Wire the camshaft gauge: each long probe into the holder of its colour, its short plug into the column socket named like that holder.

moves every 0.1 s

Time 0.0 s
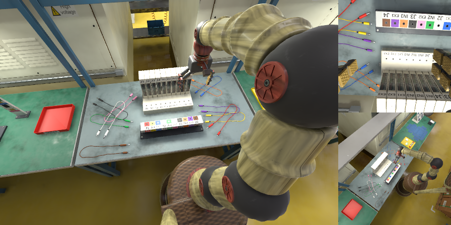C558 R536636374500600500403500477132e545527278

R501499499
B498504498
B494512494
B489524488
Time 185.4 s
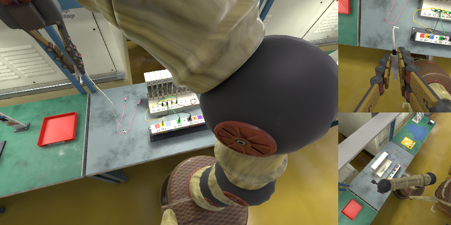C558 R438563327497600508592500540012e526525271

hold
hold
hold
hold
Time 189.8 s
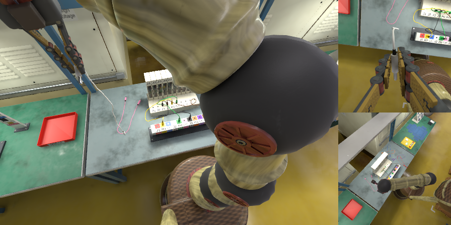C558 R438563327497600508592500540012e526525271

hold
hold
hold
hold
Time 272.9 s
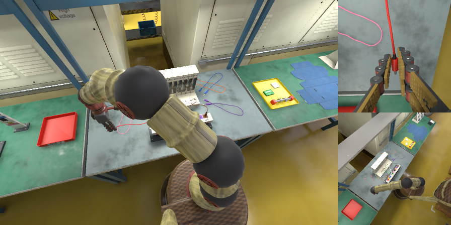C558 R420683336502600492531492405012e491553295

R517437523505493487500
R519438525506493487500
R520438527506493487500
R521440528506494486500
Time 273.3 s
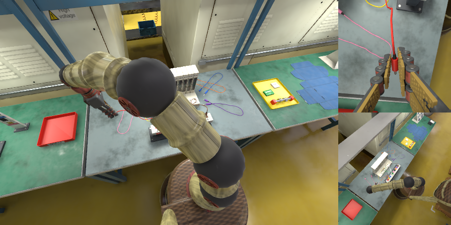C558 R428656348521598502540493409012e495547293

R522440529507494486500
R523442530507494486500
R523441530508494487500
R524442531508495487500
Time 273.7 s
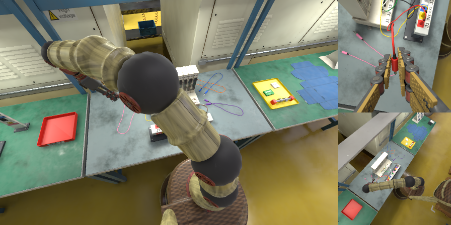C558 R437633360537592514546494412012e496545293

R525443533509495486500
R526444534509495485500
R527446535509495485500
R529447535510496484500
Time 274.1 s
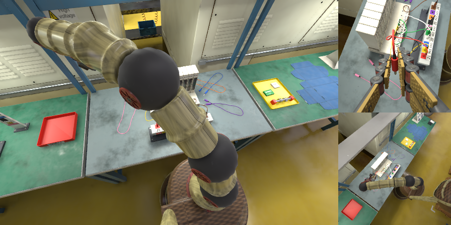C558 R445614372551583525551495414012e496544294

R531449536511496483500
R534454539513497481500
R537464541515498479500
R537493536515501477500
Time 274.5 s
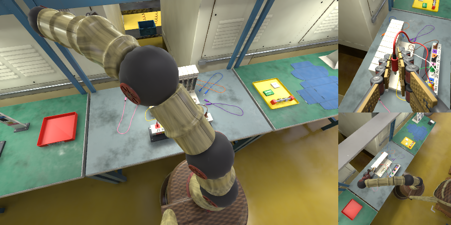C558 R460595390569559541553497415012e496545297

R534524527515504478500
R525550515511505482500
R516561505508505487500
R509566497505506492500
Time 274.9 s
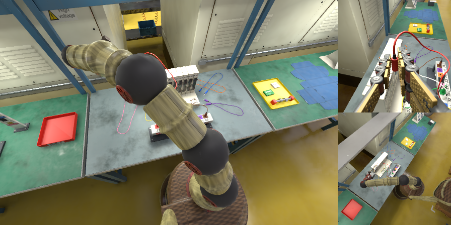C558 R469615395583536542546498411012e490553303

R507566494504506494500
R506565494503505496500
R505565493502505497500
R504565493502505497500
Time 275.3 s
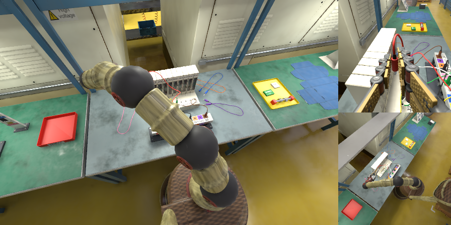C558 R470642393589529536538499408012e482567310

R503565493501505497500
R503565494501504497500
R502565494501504498500
R502565494502504498500
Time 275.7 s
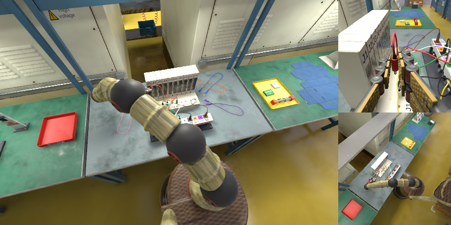C558 R471670391592524531532499405012e473585317

R502563495502504498500
R502559496501503498500
R502553497501503498500
R502540498
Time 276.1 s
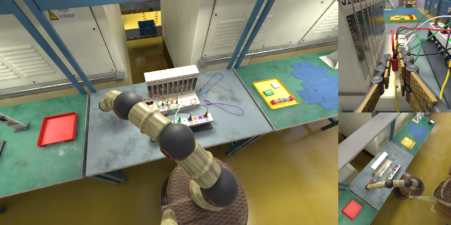C558 R471693389594520526527499404012e467606322

R502527499501501499500
R502511499
R502503498
hold
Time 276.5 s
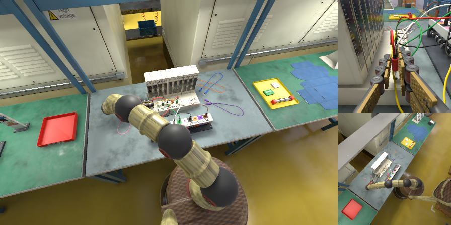C558 R471699389595519526527500404012e466613323

hold
R501498500
hold
hold
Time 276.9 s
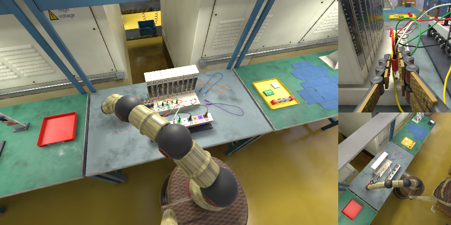C558 R471699389595519526527500404012e466613323

hold
hold
R502498496
R503499493500500499500
R503501492
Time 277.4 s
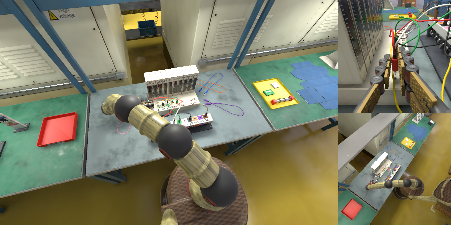C558 R471699388595519526527500404012e466612323

R502503494
R501504497
R501505500
R501503503
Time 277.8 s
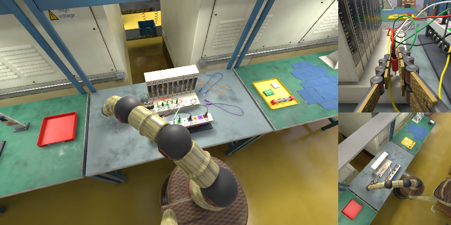C558 R472701387595518526527499404012e465614323

R501500505
R500498506
R500498506
R500498506
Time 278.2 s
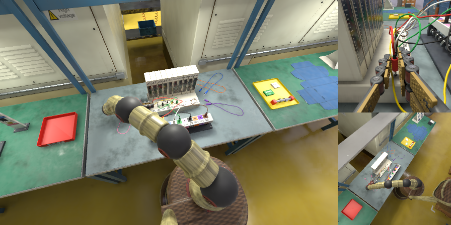C558 R471702390595518526526499404012e466616324

R500498505
R501498501
R502498496
R502498493
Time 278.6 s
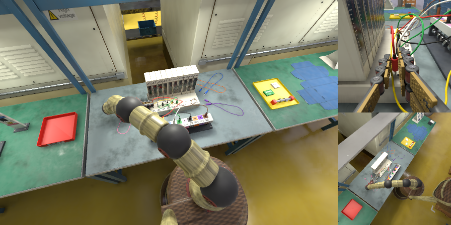C558 R471702391595518526527499404012e466616324

R502497493
hold
R502498498
hold
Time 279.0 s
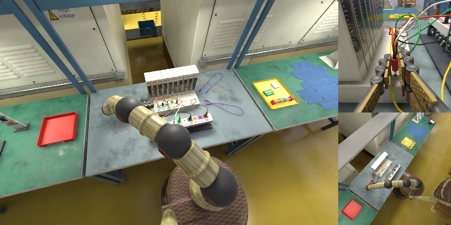C558 R471701389595518526527499404012e465615323

hold
hold
R501501499
R501504499
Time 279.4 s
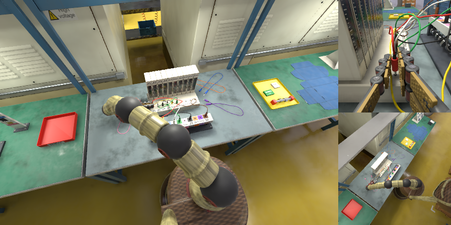C558 R471702389595518526527499404012e465616323

R501506499
R501506500
R502508499
R502509499
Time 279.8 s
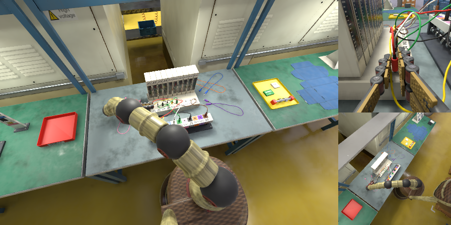C558 R471704389595517526526500404012e465619324

R502510499
R502511499
R502509499
hold
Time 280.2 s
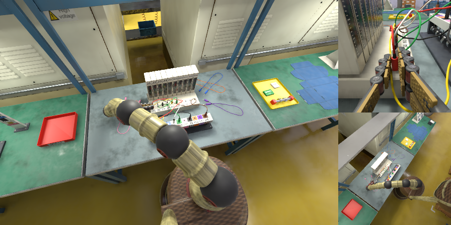C558 R470706390595516526526500404012e464622325

hold
hold
R502501499
R502498499
R502497499
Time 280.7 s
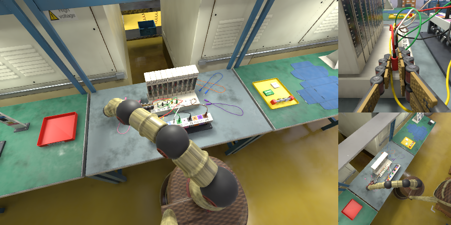C558 R471706390595517526527499404012e464621325

hold
R502497499
hold
hold
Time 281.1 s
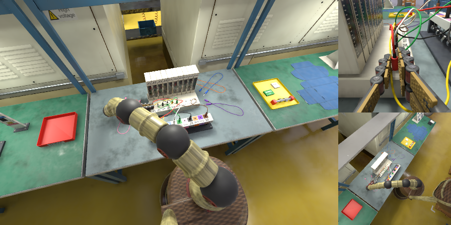C558 R471706389595518526527499404012e465619324

R502498499500500500511
hold
hold
R501497499
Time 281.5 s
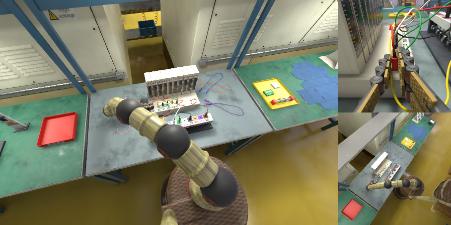C558 R471706389595518526527499404013e465619324

R496493497
R490488496
R486477495
R489467496500501502516
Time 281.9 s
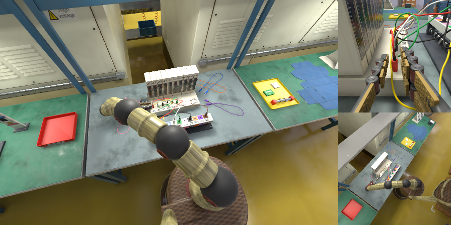C558 R468702388595518526527499404023e464618322

R497459496499504507500
R508457496496508513500
R526457497495511517500
R542459498495513519500
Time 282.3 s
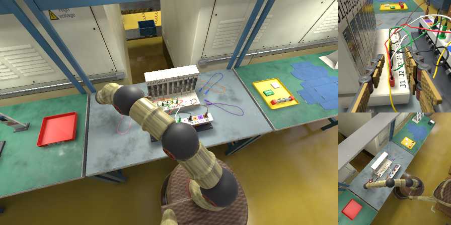C558 R472684387592536515516499401039e471597322

R554464499495513518500
R557469501496512518500
R560476503496511517500
R561479505497511516500
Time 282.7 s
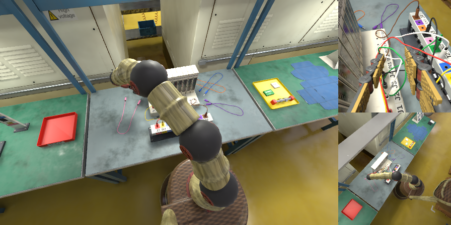C558 R494673387581558498502495400039e490573323

R562482507498511515500
R562484509499510515500
R562487512499510515500
R562488514500510515500
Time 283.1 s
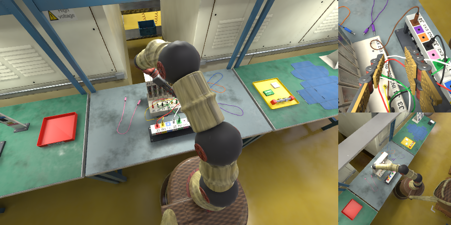C558 R518667392566574487488492401039e511559323

R561490517501510515500
R561492519501510515500
R559495522502510515500
R558498526503510515500
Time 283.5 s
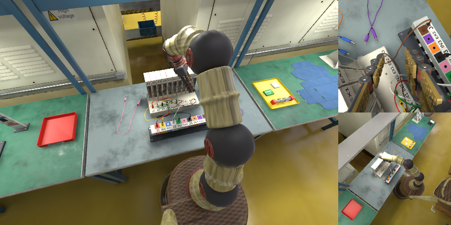C558 R542666400546587480476490403039e529553325

R555501531504510515500
R552504536504511515500
R546509541505511515500
R540512546507511515500
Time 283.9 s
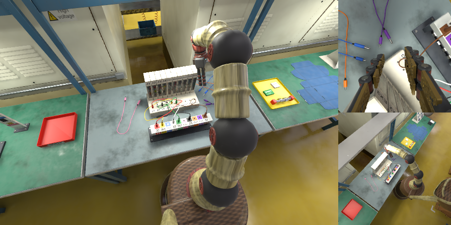C559 R561668416523595479463489408039e544558333

R531517549508511515500
R521521553508511514500
R509527554508509513500
R499531554509508511500
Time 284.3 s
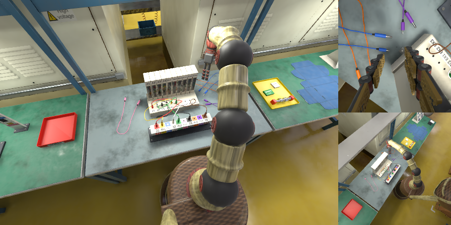C559 R569678438501599487452489413039e556572346

R489533552509507509500
R482535549508505508500
R477539544507503507500
R474543539507501506500
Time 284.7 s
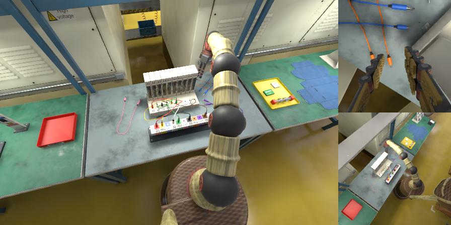C559 R563693457489599496448491415039e559593357

R475544530506499505500
R478542521504497504500
R484534511503496502500
R488525504502496501500
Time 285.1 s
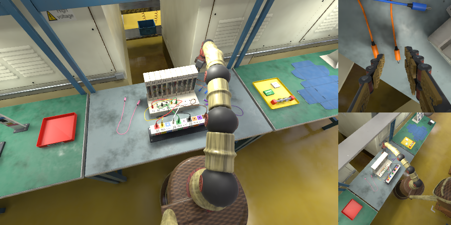C559 R556709465485599500451492413039e557611363

R493511499
R496503497
hold
hold
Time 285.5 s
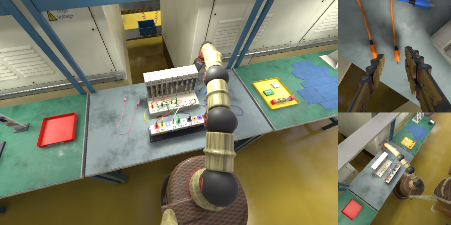C559 R555712466484599500453493412039e557613364

hold
hold
hold
R498497497
R497497497
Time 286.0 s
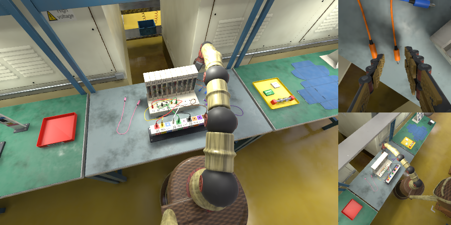C559 R555712466484599500453493412039e557613364

hold
hold
hold
R501507495500495500483
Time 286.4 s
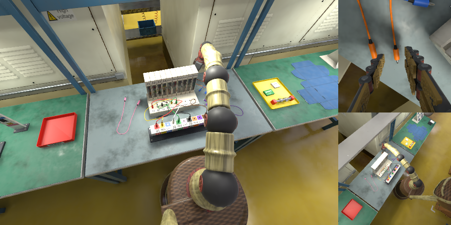C559 R555712466484599500453493412039e556613364

R501515493500490500500
R500520493500492500500
R498517497501496500500
R496514497
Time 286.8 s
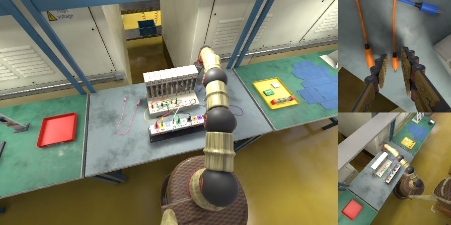C559 R555719464484599499461493408026e557617365

R496511497
R498507498
R499504498
hold
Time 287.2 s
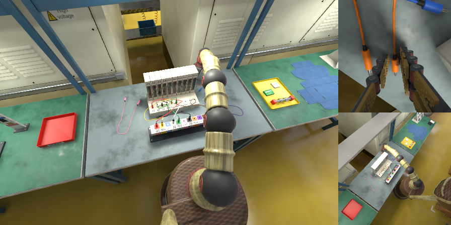C559 R554723464484599499462493408022e556620365

hold
hold
R499501497500500500485
hold
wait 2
